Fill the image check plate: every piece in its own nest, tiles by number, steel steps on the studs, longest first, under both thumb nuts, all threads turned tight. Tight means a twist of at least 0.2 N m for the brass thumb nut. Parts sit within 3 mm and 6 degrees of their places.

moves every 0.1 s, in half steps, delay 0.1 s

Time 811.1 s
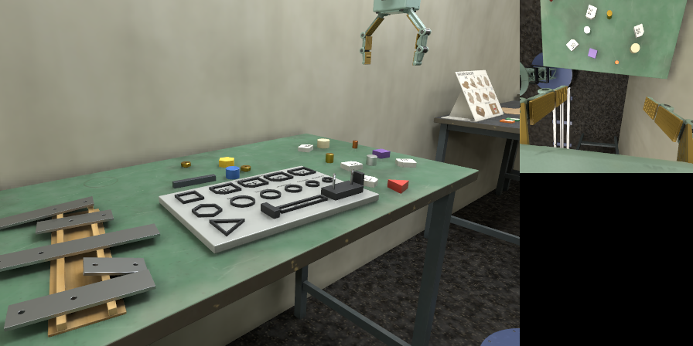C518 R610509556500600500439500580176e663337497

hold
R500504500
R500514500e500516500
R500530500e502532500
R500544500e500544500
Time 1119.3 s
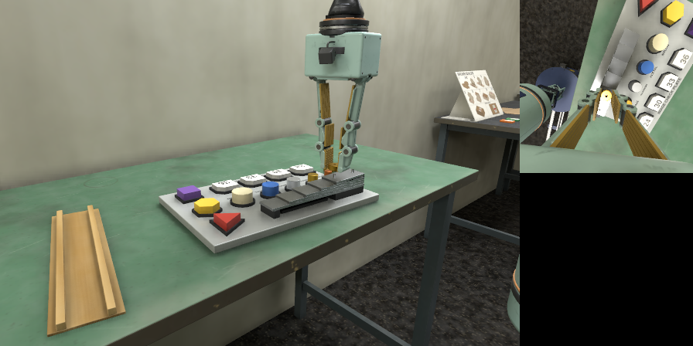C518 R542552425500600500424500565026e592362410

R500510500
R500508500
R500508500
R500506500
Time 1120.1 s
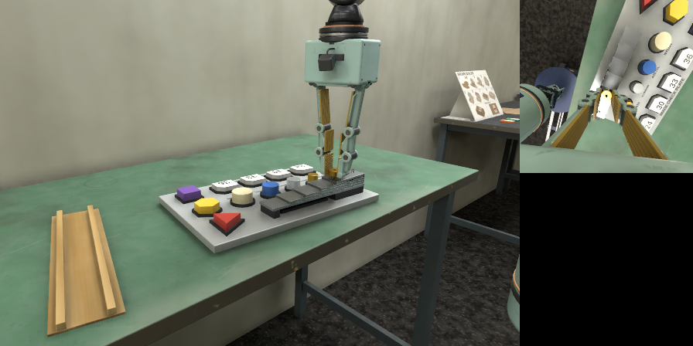C518 R542555425500600500424500565026e589363411

R500502500500530500500
R500502500500552500500
R500502500500570500500
R500502500500580500500
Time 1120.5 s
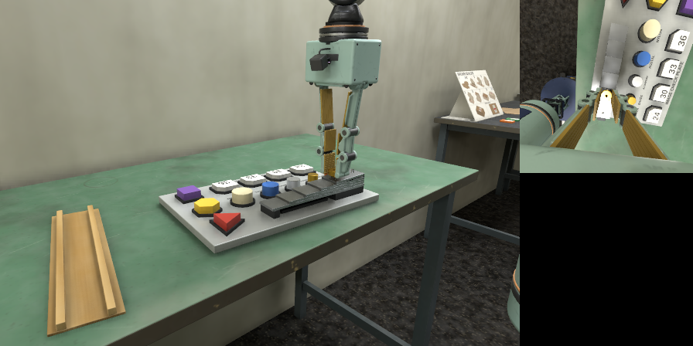C518 R542555425500600500445500584026e589363411

R500502500500582500500
R500502500500582500500
R500502500500582500500
R500502500500582500500
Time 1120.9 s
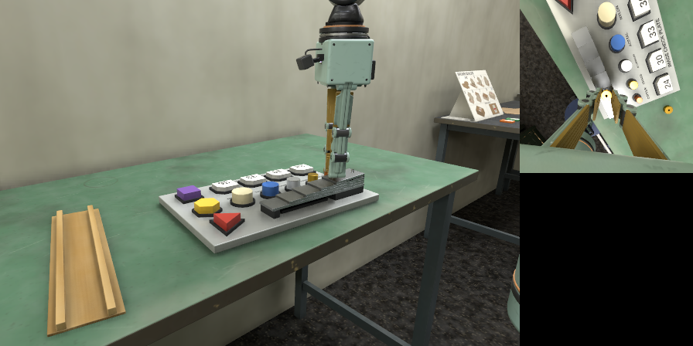C518 R542555425500600500503500600026e589363411

R500502500500580500500
R500502500500582500500
R500500500500578500500
R500500500500560500500
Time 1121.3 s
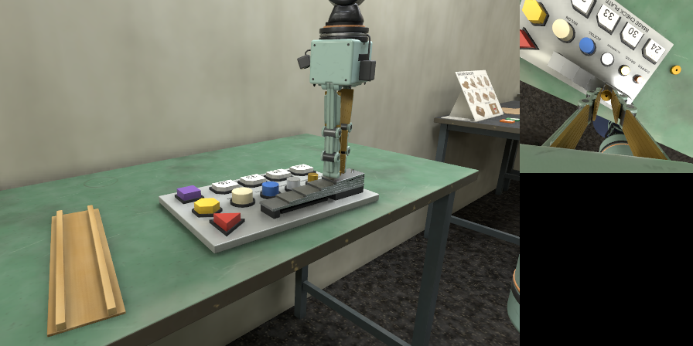C518 R542555425500600500559500580026e589363411

R500500500500540500500
R500500500500520500500
hold
hold
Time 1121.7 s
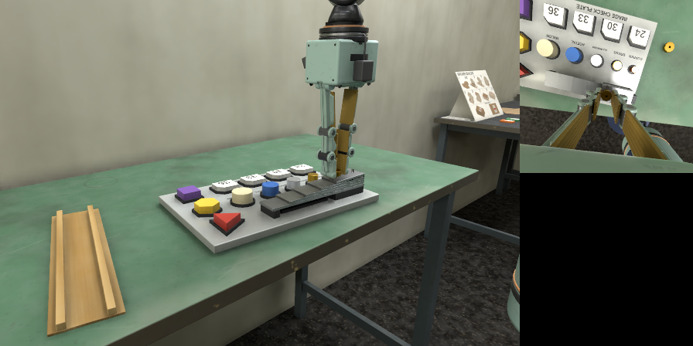C518 R542555425500600500578500563026e589363411

R500502500500500500510
R500502500500500500506
hold
hold
hold
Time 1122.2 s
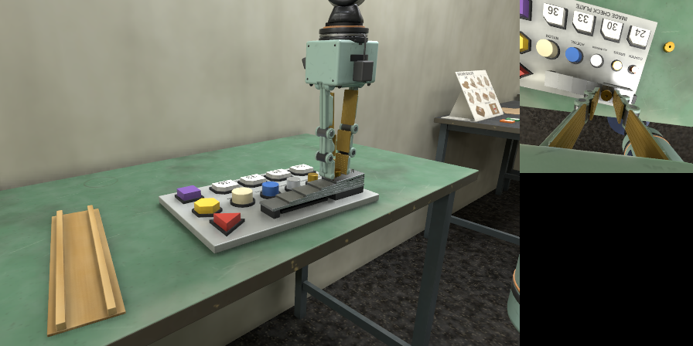C518 R542555425500600500578500563037e589363411

hold
hold
hold
R502500498
R510500488
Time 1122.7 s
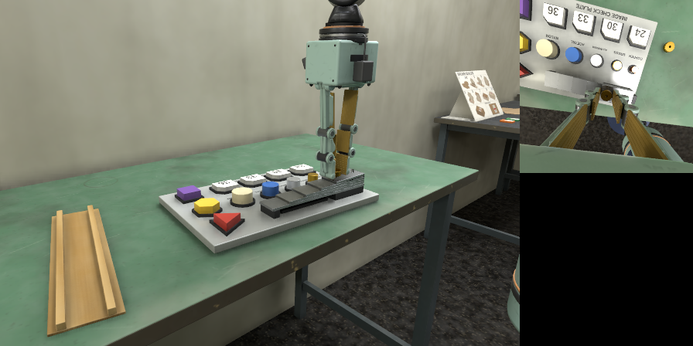C518 R542555425500600500578500563033e589363411

R517498481
R518498486
R511500502
R495502517
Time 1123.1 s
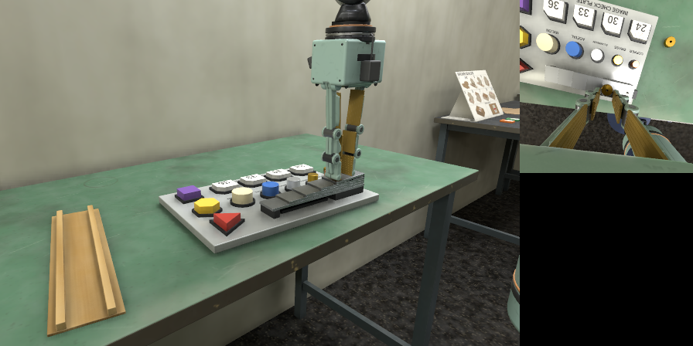C518 R545555422500600500578500563033e590362409

R484500525
R480500532
R479500528
R478500514
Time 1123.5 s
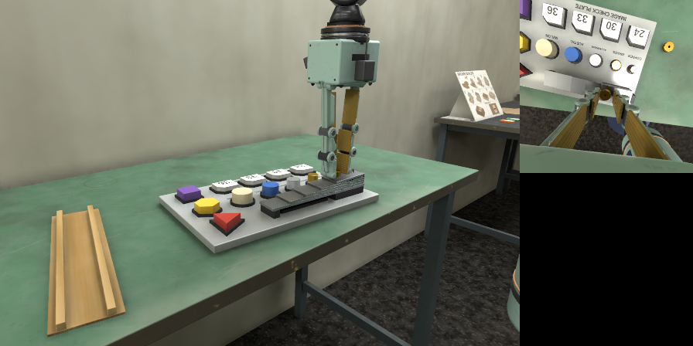C518 R542555427500600500578500563034e589363412

R483500497
R498500480
R513500473
R520500468
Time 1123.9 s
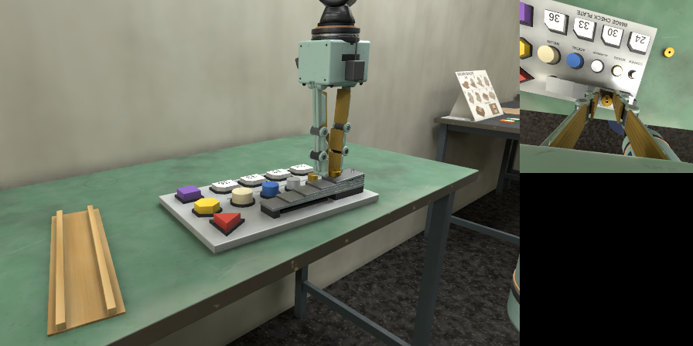C518 R539555427501600500578499563034e588364412

R521500472
R522500486
R517500503
R502500520
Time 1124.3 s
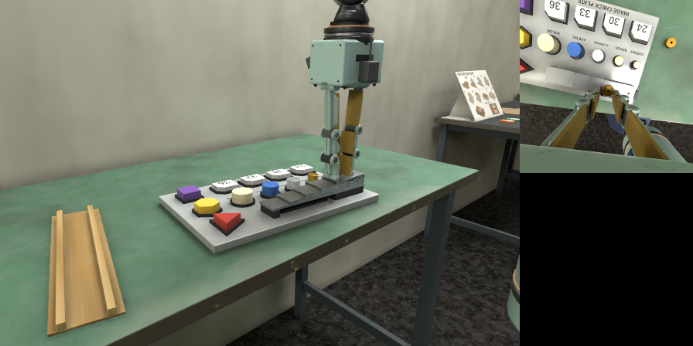C518 R544555422500600501578499563033e590363409

R485500527
R480500532
R479500528
R480500514
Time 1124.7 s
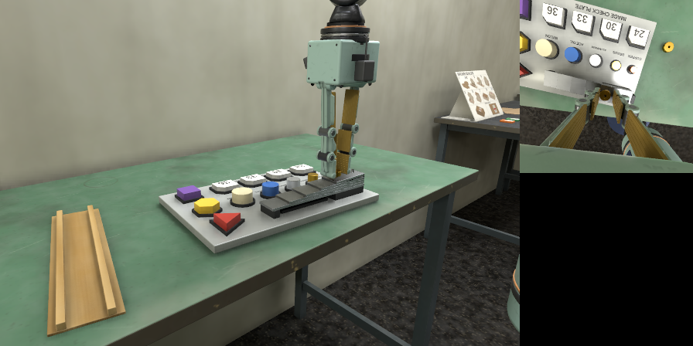C518 R542555427500600500578500563034e589363412

R485500497
R498500480
R513500473
R521500470
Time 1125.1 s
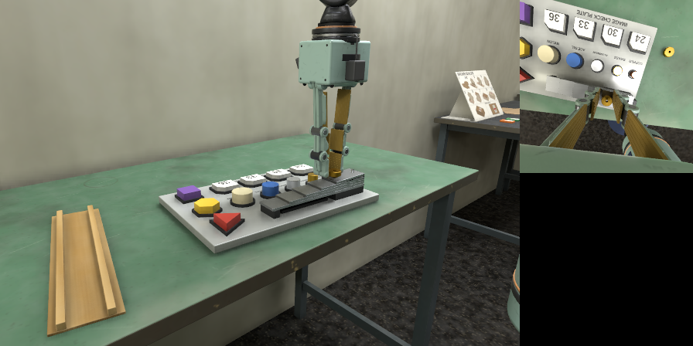C518 R539555427501600500578500563034e588364412

R521500472
R520500486
R517500503
R503500518
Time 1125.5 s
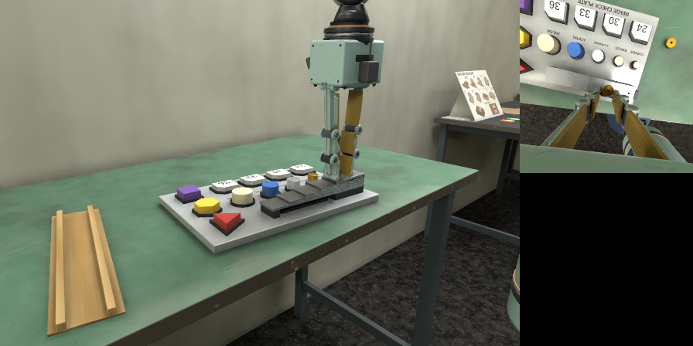C518 R544555422500600501578499563033e590363409

R487500527
R478500533
R477500531
R480500514
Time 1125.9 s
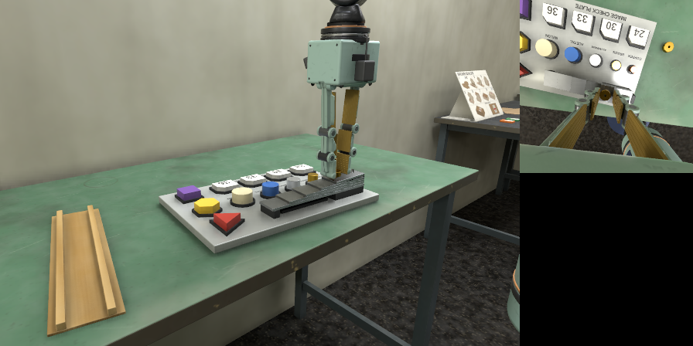C518 R542555427500600500578500563034e589363412

R485500495
R498500480
R513500473
R520500468
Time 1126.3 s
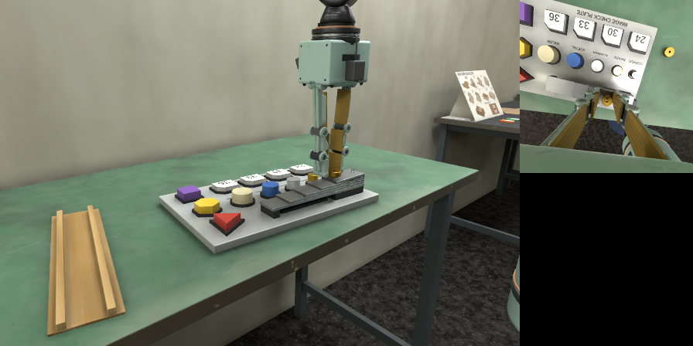C518 R539555427501600500578499563034e588364412

R523500471
R520500486
R517500503
R502500520
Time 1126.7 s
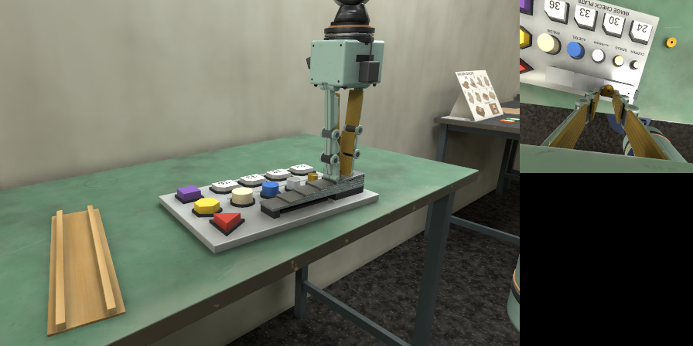C518 R544555422500600501578500563033e590363409

R487500527
R480500532
R479500528
R480500514
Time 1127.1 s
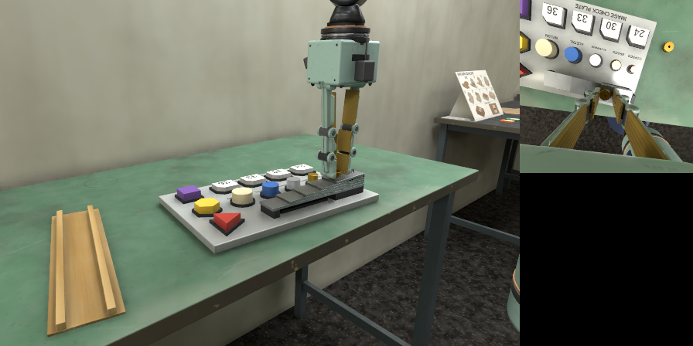C518 R542555427500600499578500563034e589363412

R483500497
R497500482
R513500473
R522500467
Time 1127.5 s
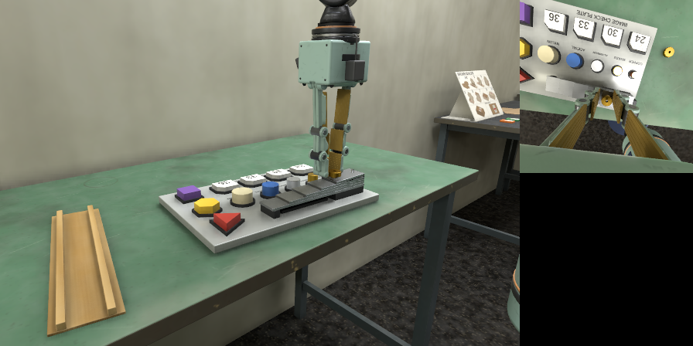C518 R539555427501600500578500563034e588364412

R523500469
R520500486
R517500503
R512500508
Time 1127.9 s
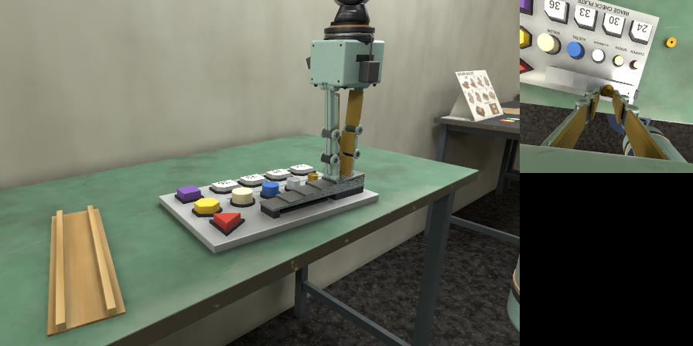C518 R544555422500600501578500563033e590363409

hold
hold
R494500513
R484500525
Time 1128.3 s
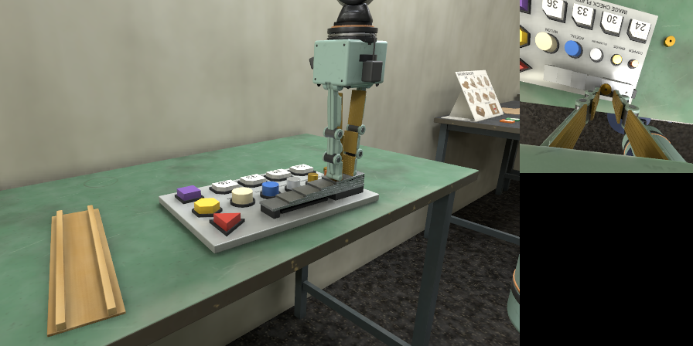C518 R545555423500600500578500563034e591362410

R478500533
R479500528
R480500514
R483500497
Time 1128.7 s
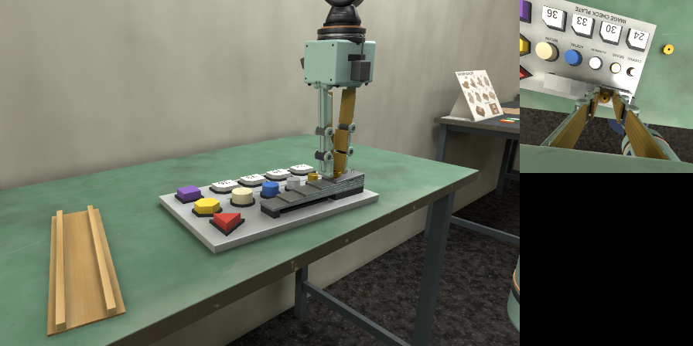C518 R541555428500600499578500563033e589364413

R497500482
R513500473
R522500467
R523500469
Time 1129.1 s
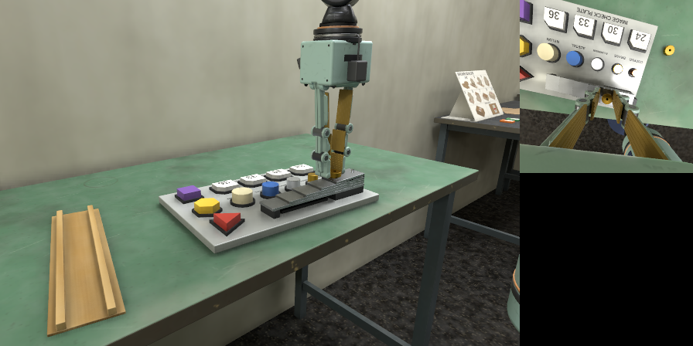C518 R540555426501600500578499563034e588364411

R520498486
R517500503
R502500520
R485500527
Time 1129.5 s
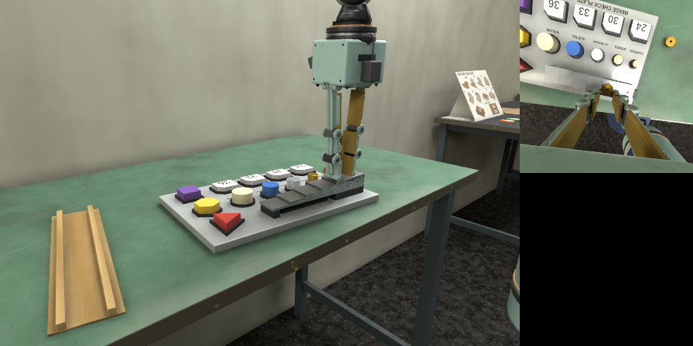C518 R545555423500600501578500563033e590362409

R478500533
R479500528
R480500514
R483500497
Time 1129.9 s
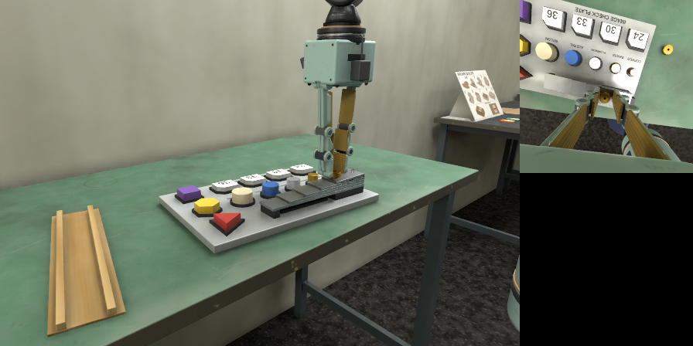C518 R541555428500600499578500563034e589364413

R497500482
R513500473
R522500467
R525500469
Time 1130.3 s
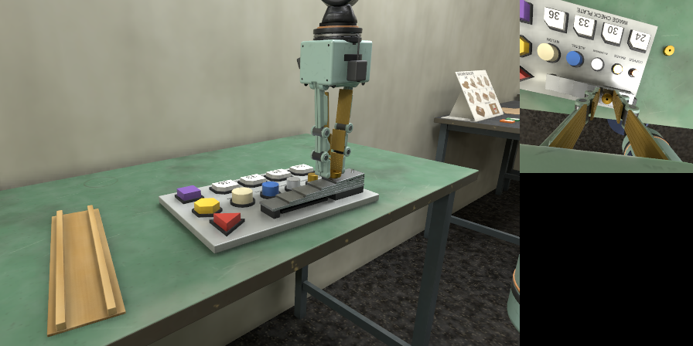C518 R540555426501600500578499563034e588364411

R522500486
R518500501
R501500518
R485500527
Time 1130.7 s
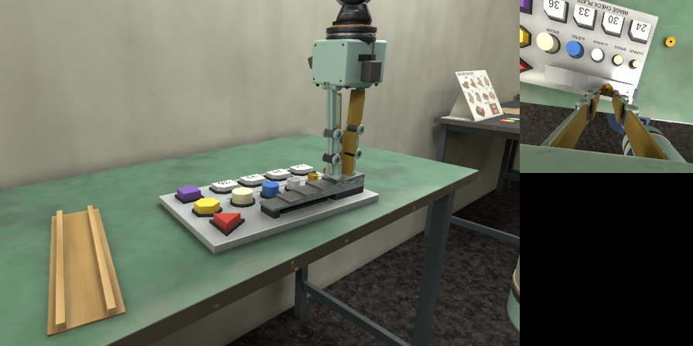C518 R545555423500600501578500563033e590362409

R478502533
R477502531
R478500514
R483500497
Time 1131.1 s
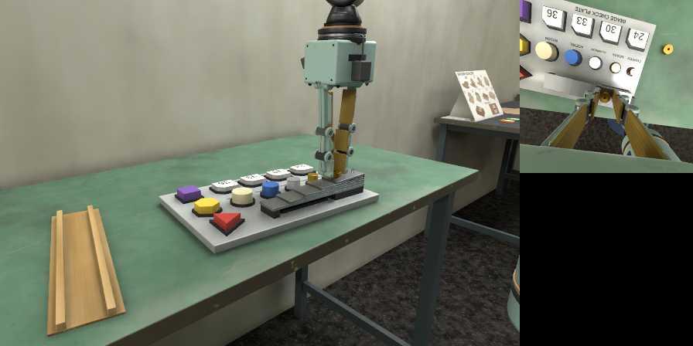C518 R541555428500600499578500563033e589364413

R498500480
R514500475
R523500469
R523500469
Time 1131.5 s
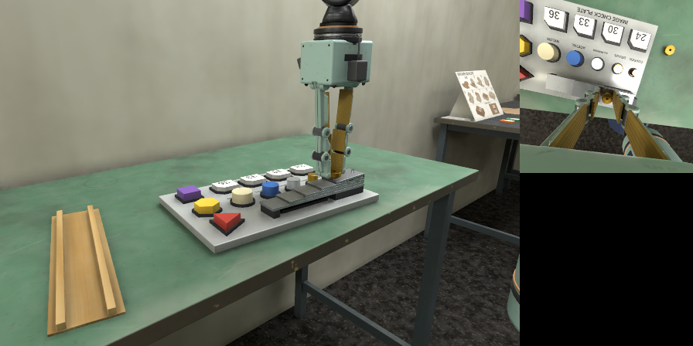C518 R540555426501600500578500563034e588364411

R523500483
R519500503
R503500518
R485500527
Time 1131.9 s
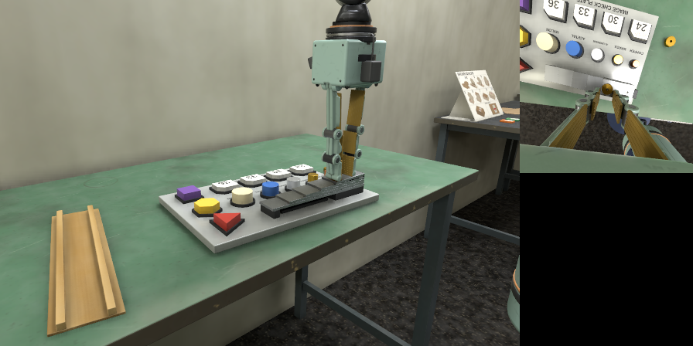C518 R545555423500600501578500563033e590362409

R476502533
R475502531
R478500514
R483500497
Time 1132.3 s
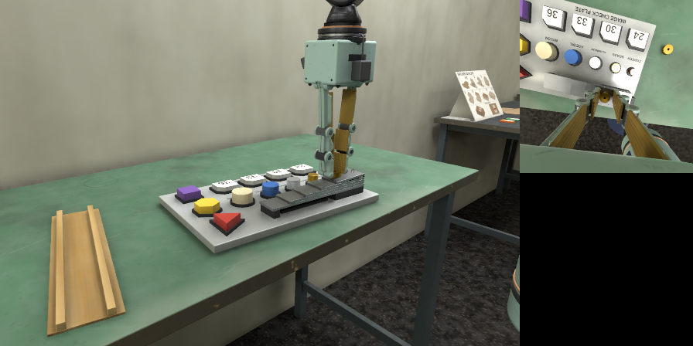C518 R541555428500600500577500563033e589364413

R498500480
R513500473
R523500469
R525500469
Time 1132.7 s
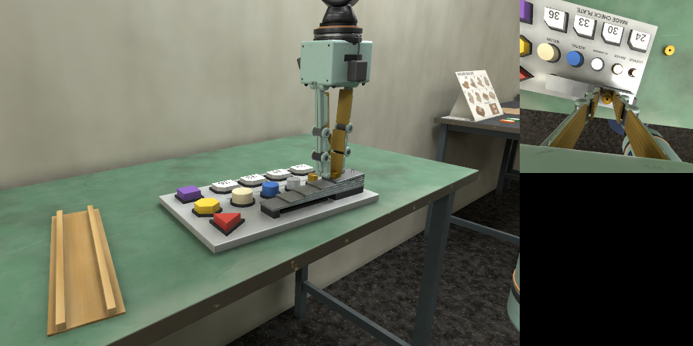C518 R540555426500600500578499563034e588364411

R522500486
R517500503
R502500520
R487500527
